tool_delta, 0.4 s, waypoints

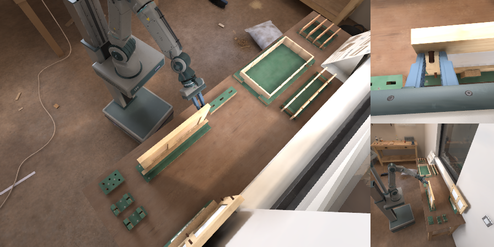R 118 807 433, 45 74 -50, -75 0 -67, 19. Base. Camera 1041, 5 92 39, 100 -5 0

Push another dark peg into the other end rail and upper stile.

R473499476 B500500500
